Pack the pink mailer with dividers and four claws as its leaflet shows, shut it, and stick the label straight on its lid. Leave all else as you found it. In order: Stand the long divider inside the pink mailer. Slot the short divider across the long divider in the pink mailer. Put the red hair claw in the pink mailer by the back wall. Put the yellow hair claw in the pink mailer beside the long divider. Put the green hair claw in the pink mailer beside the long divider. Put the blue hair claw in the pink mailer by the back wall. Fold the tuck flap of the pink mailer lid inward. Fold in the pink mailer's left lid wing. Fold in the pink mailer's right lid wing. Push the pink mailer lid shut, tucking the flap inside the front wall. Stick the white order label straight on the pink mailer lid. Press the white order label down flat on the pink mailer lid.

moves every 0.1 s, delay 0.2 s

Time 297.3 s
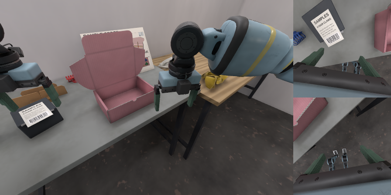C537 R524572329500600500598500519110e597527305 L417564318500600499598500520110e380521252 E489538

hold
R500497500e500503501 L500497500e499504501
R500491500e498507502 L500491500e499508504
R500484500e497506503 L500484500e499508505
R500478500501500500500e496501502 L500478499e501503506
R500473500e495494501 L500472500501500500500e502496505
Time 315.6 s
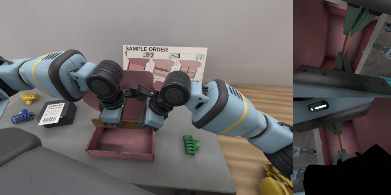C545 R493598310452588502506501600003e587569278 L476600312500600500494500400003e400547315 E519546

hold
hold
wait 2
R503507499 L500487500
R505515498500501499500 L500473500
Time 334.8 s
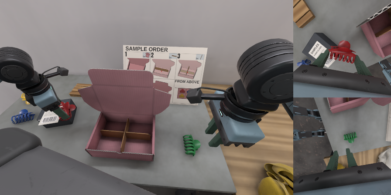C545 R545580290499600500507500600026e617539263 L420595322499599511569508428076e360543268 E519546

L551501479497466497500e522506545
L551502486497467496500e529505547
L549502495497469497500
L545505503497480498500
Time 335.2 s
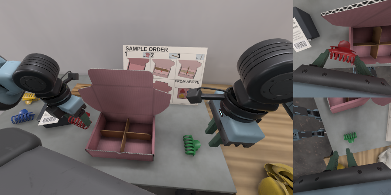C545 R545580290499600500507500600026e617539263 L441595313499600506595503470076e367545283 E519546

L540506512
L533507517
L526506519
L514504513
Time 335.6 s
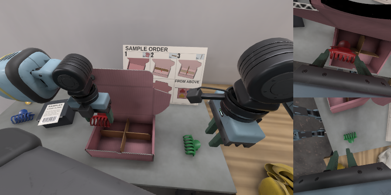C545 R545579290499600500507500600026e617538263 L459597315500600503600500493076e382548302 E519546

hold
L500500500
hold
L500501500
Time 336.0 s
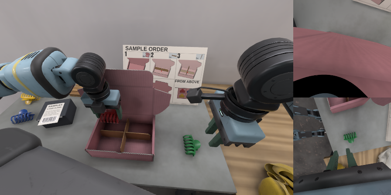C545 R545579290499600500507500600026e617538263 L465599320500600503600500493076e388550308 E519546

L500509501501499500500
L500519501
L500528501
L500532501
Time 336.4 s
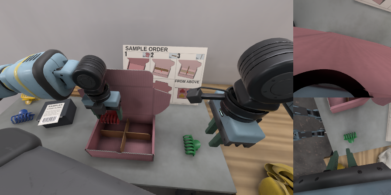C545 R545579290499600500507500600026e617539263 L465602320500600504600500494076e388551308 E519546

L500533500e500510498
L500531500
L500524500
L500517500500500500510
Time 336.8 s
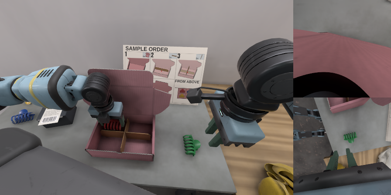C545 R545580290499600500507500600026e617539263 L465615320500600504600500494076e388556307 E519546

L500509500500500500504
hold
hold
hold
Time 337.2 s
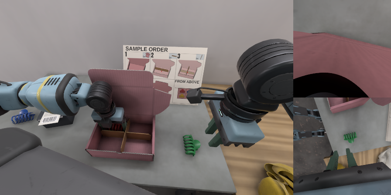C545 R545580290499600500507500600026e617539263 L465622320500600504600500494080e389559307 E519546

hold
L500488500
L500476500
L500469500
L500467498
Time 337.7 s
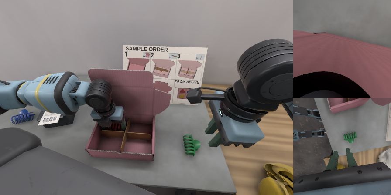C545 R545580290499600500507500600026e617539263 L465618320500600504600500494080e389559307 E519546

L499469488
L499471477499500500500
L502469473498500500500e502485503
L506465474498500500500e507482507
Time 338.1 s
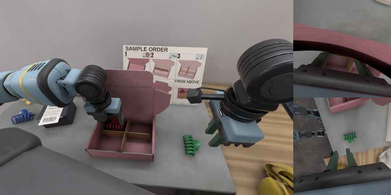C545 R545580290499600500507500600026e617539263 L464605317500600504600500494080e388554307 E519546

L511462481498500500500
L514460489498500500500
L513464494498500500500
L510472496
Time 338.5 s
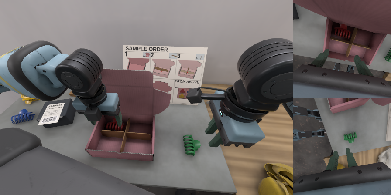C545 R545580290499600500507500600026e617539263 L468589307501600502600500494080e390547310 E519546

L506484498499500500500
hold
hold
hold
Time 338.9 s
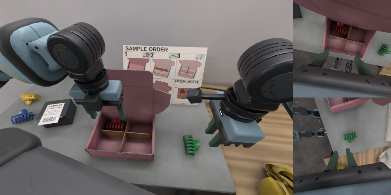C545 R545580290499600500507500600026e617539263 L471579306500600500600500494080e396541314 E519546

hold
B500501500
B498504500
B495509500
B492515500
B490521500
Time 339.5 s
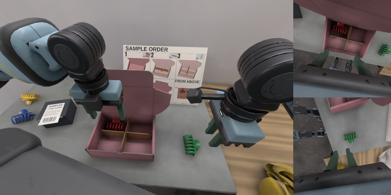C545 R545580290499600500507500600026e616539263 L471579306500600500600500495080e396541313 E519546

B488526500
B486530501
B484533501
B483534500
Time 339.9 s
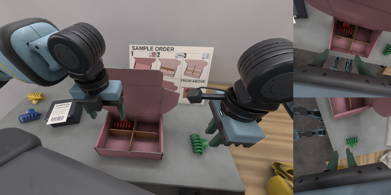C545 R545580290499600500507500600026e617539263 L471579306500600500600500495080e396541314 E519546

B483534500
B483534500
B484532500
B486529500
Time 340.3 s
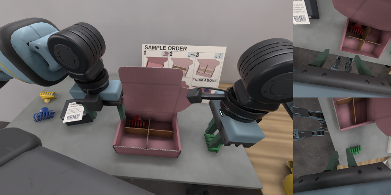C545 R545579290499600500507500600026e617539263 L471579306501600500600500494080e397541314 E519546

B488525501
B490520501
B493514500
B496508500
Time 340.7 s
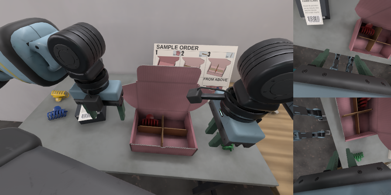C545 R545579290499600500507500600026e617539263 L471579306501600500600499494080e397541314 E519546

hold
hold
R518502499 L494509510500500500525 B500500500
R535503497 L486518521499500500500
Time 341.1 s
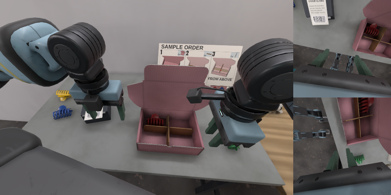C545 R545579290499600500507500600026e617539263 L471579306501600500600499494080e397541314 E519546

R546504495 L480524528
R552504495 L477527532499500500500
R555505495 L472526534498499501500
R554505495499500499500e523502457 L468521535
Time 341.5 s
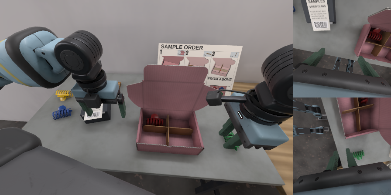C545 R558581289499600501507500600026e626541253 L466585314501600499600499494105e391545310 E519546

R553505495 L464514533499500500500
R553505495 L460509531499500500500
R548505495 L458505530499500500500
R540503496 L458502529499500500500
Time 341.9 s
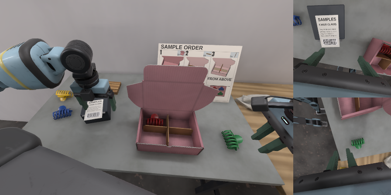C545 R581583287499600500507500600026e636543235 L452595328500600496600500495105e381549302 E519546

R523502498 L458501528
L457501528499500501500
L456501529498499501500
L457501529
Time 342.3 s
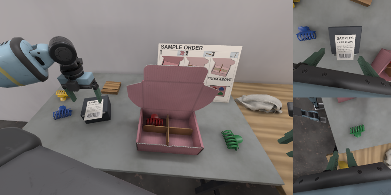C545 R598585286499600500507500600026e640545223 L434597341501600494600499495105e374549295 E519546

L458501528499500501500e498496498
L458501528499500501500
L458501529499500500500
L458502529499500500500
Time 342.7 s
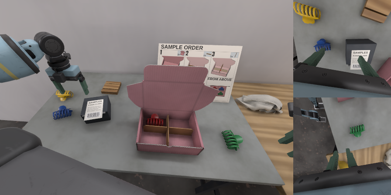C545 R598585286500600500507500600026e640545223 L415597353500600492600500496105e373548293 E519546

L458503528499500501500
R500500500 L459505528499500501500
L460510527
L464517526500500501500
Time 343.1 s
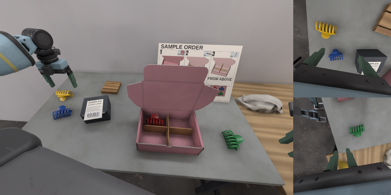C545 R598584286500600500507500600026e640545223 L396597365500599489600499496105e376548296 E519546

L471521521
L480521515
L489514508
hold
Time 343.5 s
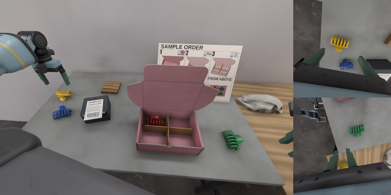C545 R598584286500600500507500600026e640545223 L380604375500599488600500496105e384550304 E519546

hold
hold
hold
hold
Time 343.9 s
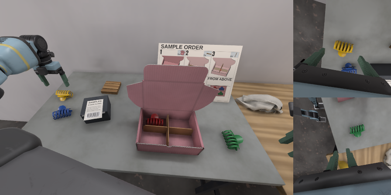C545 R598584286500600500507500600026e640545223 L377607377499599488600500496105e387551307 E519546

L503510498499500500500
L505520496499501500500
L504525497
L502524499e501506500
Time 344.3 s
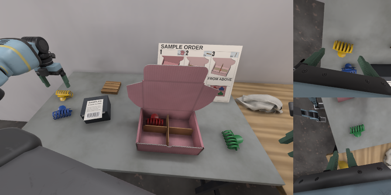C545 R598584286500600500507500600026e640545223 L378610376499599488600500496105e387552307 E519546

L501523500
L500520500
L500513500
hold
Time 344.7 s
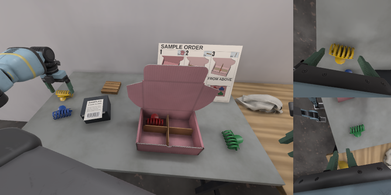C545 R598584286500600500507500600026e640545223 L379620376499599488600500495105e387555307 E519546

hold
L500499499500500500468
hold
L500500500
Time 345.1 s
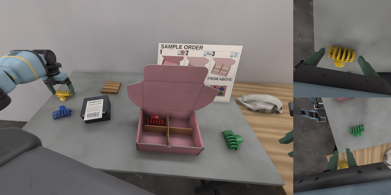C545 R598584286500600500507500600026e640545223 L379623376499599488600500495102e388556307 E519546

hold
hold
hold
R497508511500500499540 L500487500
R493517522500500497540 L500473500
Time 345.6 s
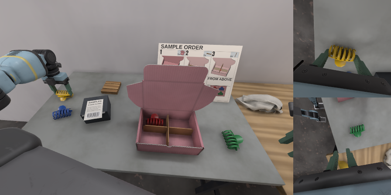C545 R598584286500600500507500600026e640545223 L379622376499599488600500495075e388556307 E519546

R491525530500500496540e490505531 L500464500
R490529534500500495540 L502461499500502499500
R489532534500500495540 L509459494501511498500
R489533532500500495530 L519462489501522498500
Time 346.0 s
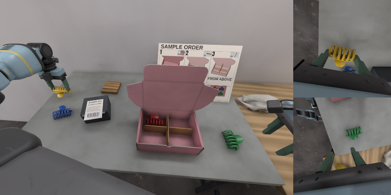C545 R595591294503600500507500600061e638547231 L379613376499599488600500495075e386553306 E519546

R492529526500500495500 L528472483502530497500
R495523519500500497500 L536484478502533497500
R497513510 L542493474502535497500
R499504503 L546498473502536497500e487498485
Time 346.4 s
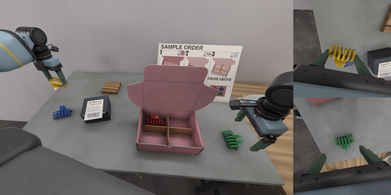C545 R591605307511599499507500600105e631552245 L387597372499600490594498467075e380548300 E519546

L547500473502535497500e491497490
L547501473502535497500
L547501472502535497500
L547500473502535498500
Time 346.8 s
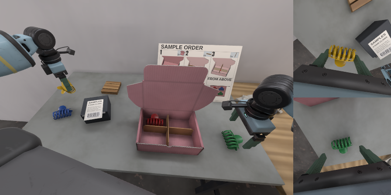C545 R590608310511599499507500600105e629554248 L406595360499600495565497424075e374547294 E519546

L547501473502535499500
L547500473502534499500
L547500473502534500500
L547501472502535500500e514499515
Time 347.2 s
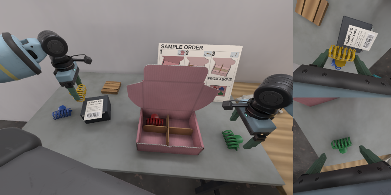C545 R590608310511599499507500600105e629553248 L426595349499600499517499401075e374547294 E519546

L546501472502534500500
L546499473502534500500
L546500473502534500500
L546500473502534501500
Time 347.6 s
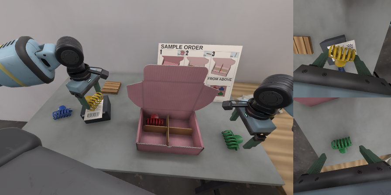C545 R590608310511599499507500600105e629553248 L446595337499600503466502406075e379548300 E519546

L547500473502534502500e535501526
L547500473503534502500e540499526
L546500472503535502500
L546500473502534502500
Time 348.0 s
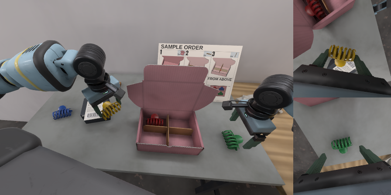C545 R590608310511599499507500600105e629553248 L467595325500600506423504436075e392549310 E519546

L547501475502534503500
L546502477503533503500
L543504482502523501500
L539506487501512500500e542500507
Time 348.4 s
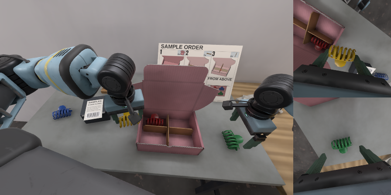C545 R590607310511599499507500600105e629553248 L487595314500599510401502483075e412550321 E519546

L534507491
L529506495
L517505498
hold
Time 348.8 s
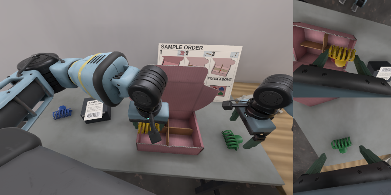C545 R590608310511599499507500600105e629553248 L505598308501599512400500507075e431550325 E519546

R499499500500500499500
hold
hold
R503509501 L500510500500501500500
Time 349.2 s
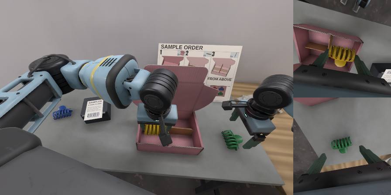C545 R590608310512599499507500600105e629553248 L509599308501599512400500506075e436551325 E519546

R505517502 L499521499
R504523501500500501500 L499530500
R501523500 L500532501
R501522500 L500533500
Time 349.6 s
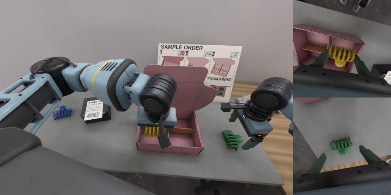C545 R591612310512599499507500600105e629555248 L509604307501599512400500507075e435554325 E519546

R500518500e499505501 L500531500
R500511500 L500525500
L499516500
L500507500500500500500
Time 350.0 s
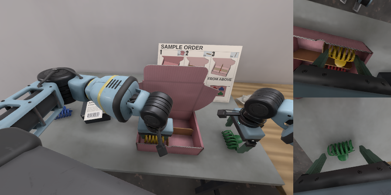C545 R591621310511599499507500600105e629559247 L509617307501599512400500507075e434562323 E519546

hold
hold
R500500500500500500467 L500500500500500500504
hold
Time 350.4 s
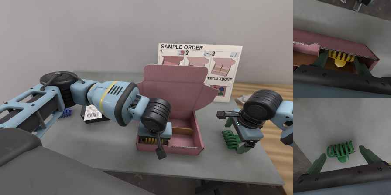C545 R591621310511599499507500600105e629559247 L509622307501599512400500507075e434564323 E519546

hold
hold
hold
hold
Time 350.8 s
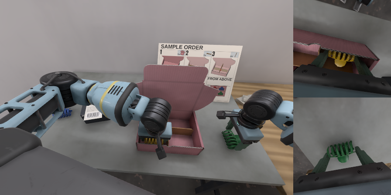C545 R591621310511599499507500600076e629559247 L509622307501599512400500507079e434564323 E519546

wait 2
R500486500 L500487500
R499472500 L500473500
R498464500 L500464500e502478504
R496463499500497500500 L499464500500498500500e501477504
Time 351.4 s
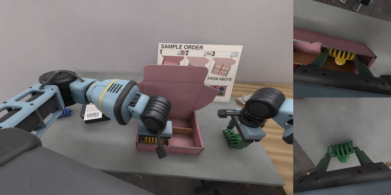C545 R591617310511599500507500600076e629558247 L509618307501599512400500507079e434563323 E519546

R490463499499485501500 L494465502500490499500
R483468498499472501500 L486469504499480498500
R473476498499464501500 L478480507499470497500
R466484497499461501500e493490511 L471492509500464496526
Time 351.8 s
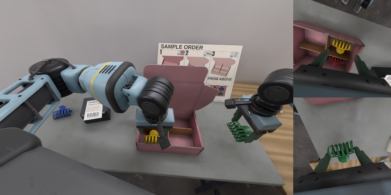C545 R588602310511599501491500600076e629551248 L507602308501599512400501497079e434554325 E519546

R462491496500459500500e492493512 L462498512500460496500
R460496495501457499500e490497514 L456499515499458496500
R457500495500457499500e489500516 L453500515499458496500
R456500495500457500500e486500518 L452499515500458496500
